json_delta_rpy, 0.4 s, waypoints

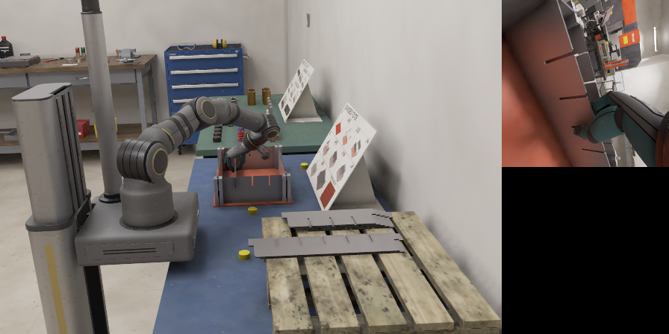R 286 499 851, -7 46 -89, -100 -3 6, 1, tips 13 31 104, 19 45 105, 5 45 105. Base. Camera 293 -1250 1444, 3 95 -32, 100 -4 -3

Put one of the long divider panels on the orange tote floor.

{"arm": {"position": {"x": 0.0, "y": 0.3, "z": -0.4}, "grip": 0.22, "thumb": {"thumb_x": -0.1, "thumb_y": -9.1, "thumb_z": 0.0}, "index": {"index_x": 0.0, "index_y": 9.1, "index_z": -0.1}, "middle": {"middle_x": 0.0, "middle_y": 8.3, "middle_z": 0.0}}, "base": {"forward": 0.1, "left": 0.1, "turn_left": 0.0}}
